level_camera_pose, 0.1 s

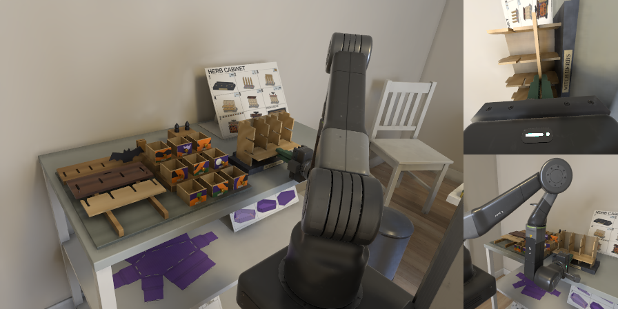R 199 479 981, -62 0 78, 0 100 0, 4. Base. Camera 547, 3 45 89, 100 -7 0
R550620495438500578500600500004 B500500500

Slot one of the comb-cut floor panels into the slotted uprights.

R548620498438500578500600500000
